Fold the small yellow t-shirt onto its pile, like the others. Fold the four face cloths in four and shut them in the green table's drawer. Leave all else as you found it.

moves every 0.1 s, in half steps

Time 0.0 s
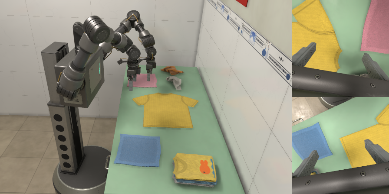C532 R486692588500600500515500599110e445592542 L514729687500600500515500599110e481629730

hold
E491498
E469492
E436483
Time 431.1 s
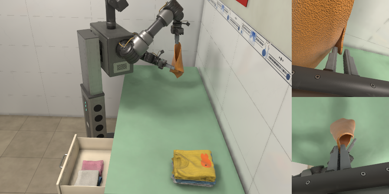C532 R565669716508600504544500410003e545591652 L564714700591524467473476407008e483688786

L501500503
L501500503
hold
hold
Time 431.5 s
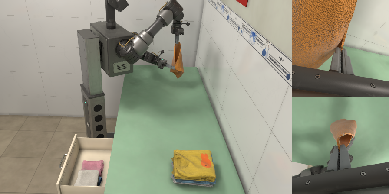C532 R565669716508600504544500410003e545591652 L564714700591524467473476407002e483688787

hold
hold
hold
hold
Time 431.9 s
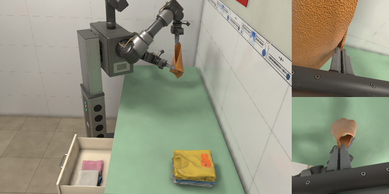C532 R565669716508600504544500410003e545591652 L564714700591524467473476407002e483688787

hold
hold
hold
hold
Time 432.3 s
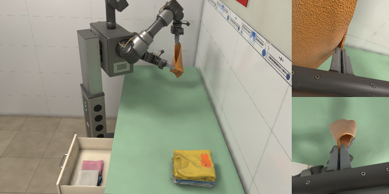C532 R565669716508600504544500410003e545591652 L564714700591524467473476407002e483688787

hold
hold
hold
hold
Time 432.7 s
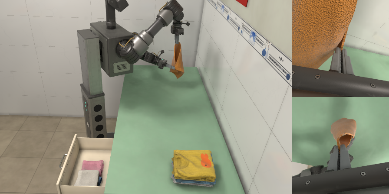C532 R565669716508600504544500410003e545591652 L564714700591524467473476407002e483688787

hold
hold
hold
hold
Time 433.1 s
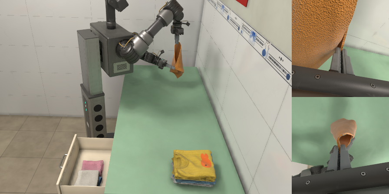C532 R565669716508600504544500410003e545591652 L564714700591524467473476407002e483688787

hold
hold
hold
R499500497500516500500 L496500500501500503500
R498500495498530499500 L491502500
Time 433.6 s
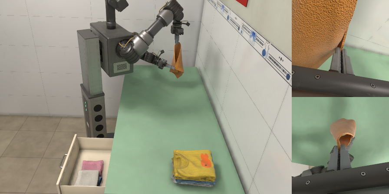C532 R565669716508600503539500408003e545591652 L564714700591525467473476407002e483687787

R499500493498540499500 L489502499503500504500
R501500494499540497500e494498508 L488504498504502505500
R504500493499540497500e488494505 L487502500503502506500
R504500493498540499500e489494508 L485502499503502506500
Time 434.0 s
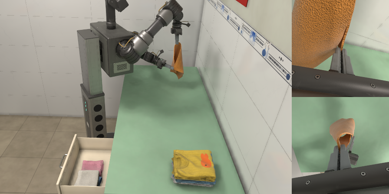C532 R565669714510600500514499401003e544591653 L561715700590528466472477407002e483686788

R502500492498540499500e494500508 L485500499505502507500
R504500493498540499500e494498508 L485500499505502507500
R506502489498538499500e492496507 L485502499504502509500
R507502490498540499500e492498507 L485502499504502509500
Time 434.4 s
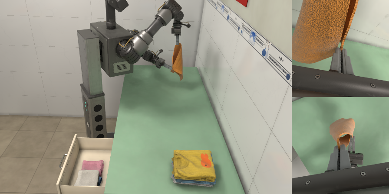C532 R566669713509599497489498401003e542590654 L558715700588533466472478406002e483683789

R506500489498540499500e496502507 L484500500506502510500
R505502491498540499500e495502509 L482500500506502510500
R505502491497538501500e494498508 L481500501506502510500
R507502490497538501500e495500509 L483502502506502510500
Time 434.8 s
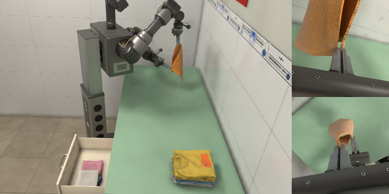C532 R567670711508599493464496407003e541591656 L555715700585540466472480406002e485677790

R507502490497540501500e499504506 L481500501506502510500
R508504489498540499500e499504506 L481498501506502510500
R508504489498540499500e497502505 L482500500506502510500
R508502489498540499500e498504504 L483498502506502510500
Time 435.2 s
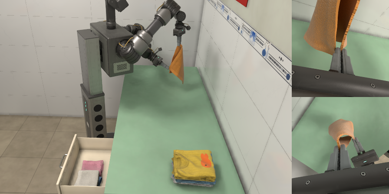C532 R569670709506599490441496420003e541591657 L552715700582546467472482406002e487669791

R507504490499540502500e503508504 L481498501506502510500
R507506490499540502500e503506504 L480498503507502513500
R508506489499538502500e501502503 L481498501507502513500
R508506489497538501500 L483496502507502513500
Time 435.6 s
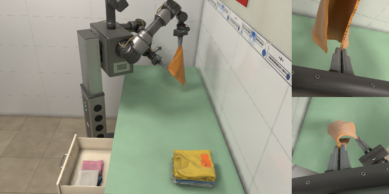C532 R570672707502599488422494437003e541592658 L548714701578554467472483405002e490659789

R508506486499540502500 L481498501508502511500
R507506488499540502500 L480496503508502511500
R509508487499540502500e512508495 L482496504507502513500
R508508489499538502500e506502497 L484494505507502513500
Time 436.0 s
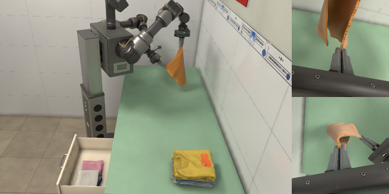C532 R572673705499599487410493457003e543594657 L545714701574559469472485405002e494648786

R505504491499526502500 L488496505
hold
L497500501502500501500
L500500500
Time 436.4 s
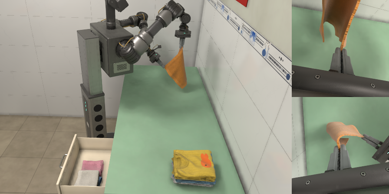C532 R572673704496599487406492467003e544594657 L543713702571563469472486405002e495643784

hold
hold
R503504495500514500500 L493498501503502504500
R507506490499530502500 L485494503504502509500
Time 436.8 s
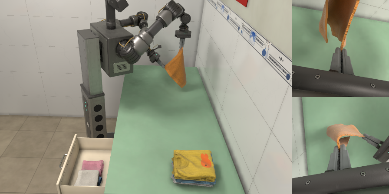C532 R572673704496599487405492469003e544594657 L543713702571564470471486405002e495642784

R509510487499540502500e516510486 L482492504508502511500
R508512486501540503500e515504485 L483492502509502514500
R508512486501540503500 L483492502509504514500
R508512486501540503500 L481490506509504514500
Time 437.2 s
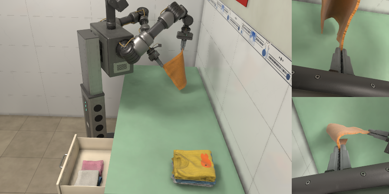C532 R574676701491599489400490498003e547596654 L539711702564571471470489405002e497633780

R507512488501540503500 L481490506509502514500
R507514488499540502500 L481490506509502514500
R506514485501538503500e521508473 L484488505509502514500
R506514485502538501500e519504469 L484488505507504513500
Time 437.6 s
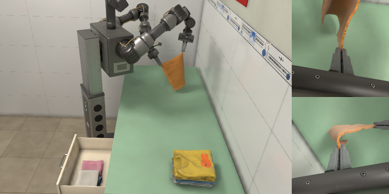C532 R576679699487599493403489523003e552599650 L536709704557578474470491405002e497625776

R506514485502540501500e521506466 L484486505509504514500
R505514487502540501500 L484486505509502514500
R505516487502540501500 L484484505509502514500
R506518485502540501500 L486486506509502514500
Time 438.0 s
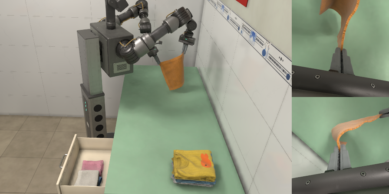C532 R577682696485599497413488547003e557601643 L533707705550584478469493405002e496618774

R505518487504540502500 L486484504509504514500
R502518488504538502500 L486484504509504514500
R500518487502538501500 L487484507509504514500
R501518485502538501500 L488484505509504514500
